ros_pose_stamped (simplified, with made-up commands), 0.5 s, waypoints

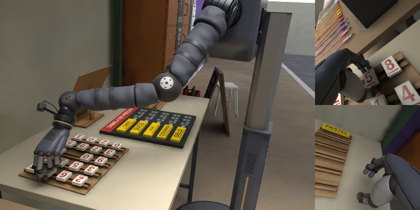R 459 -298 979, 11 21 -97, 99 -9 9, 43, tips 15 18 125, 24 75 126, 6 76 125, -10 40 66, -22 39 59. L 423 682 877, 0 0 -100, 14 -99 0, 36, tips 15 -20 124, 24 -71 125, 6 -71 126, -10 -40 66, -22 -39 60. Base. Camera -164 1169 1344, 40 -86 -32, -89 -44 6
right_pose: {position: {x: 0.4593, y: -0.2980, z: 0.9790}, orientation: {x: -0.731, y: -0.672, z: -0.114, w: 0.040}}
right_gripper: {position: 0.0425}
right_thumb: {thumb_x: 0.0154, thumb_y: 0.0180, thumb_z: 0.1247}
right_index: {index_x: 0.0241, index_y: 0.0755, index_z: 0.1258}
right_middle: {middle_x: 0.0060, middle_y: 0.0756, middle_z: 0.1255}
right_ring: {ring_x: -0.0096, ring_y: 0.0398, ring_z: 0.0662}
right_little: {little_x: -0.0215, little_y: 0.0390, little_z: 0.0595}
left_pose: {position: {x: 0.4227, y: 0.6816, z: 0.8775}, orientation: {x: -0.998, y: -0.068, z: 0.002, w: 0.000}}
left_gripper: {position: 0.0361}
left_thumb: {thumb_x: 0.0148, thumb_y: -0.0202, thumb_z: 0.1245}
left_index: {index_x: 0.0235, index_y: -0.0710, index_z: 0.1253}
left_middle: {middle_x: 0.0060, middle_y: -0.0715, middle_z: 0.1256}
left_ring: {ring_x: -0.0100, ring_y: -0.0401, ring_z: 0.0661}
left_little: {little_x: -0.0216, little_y: -0.0394, little_z: 0.0599}
base: {forward: 0.0000, left: 0.0000, turn_left: 0.000}

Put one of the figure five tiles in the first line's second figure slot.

right_pose: {position: {x: 0.4594, y: -0.2981, z: 0.9791}, orientation: {x: -0.731, y: -0.672, z: -0.114, w: 0.040}}
right_gripper: {position: 0.0427}
right_thumb: {thumb_x: 0.0153, thumb_y: 0.0180, thumb_z: 0.1246}
right_index: {index_x: 0.0240, index_y: 0.0747, index_z: 0.1258}
right_middle: {middle_x: 0.0060, middle_y: 0.0758, middle_z: 0.1254}
right_ring: {ring_x: -0.0096, ring_y: 0.0399, ring_z: 0.0663}
right_little: {little_x: -0.0214, little_y: 0.0390, little_z: 0.0595}
left_pose: {position: {x: 0.4229, y: 0.6815, z: 0.8921}, orientation: {x: -0.998, y: -0.068, z: 0.002, w: 0.000}}
left_gripper: {position: 0.0186}
left_thumb: {thumb_x: 0.0162, thumb_y: -0.0343, thumb_z: 0.1223}
left_index: {index_x: 0.0226, index_y: -0.0657, index_z: 0.1243}
left_middle: {middle_x: 0.0061, middle_y: -0.0654, middle_z: 0.1235}
left_ring: {ring_x: -0.0099, ring_y: -0.0401, ring_z: 0.0615}
left_little: {little_x: -0.0199, little_y: -0.0395, little_z: 0.0547}
base: {forward: -0.0001, left: 0.0000, turn_left: 0.000}
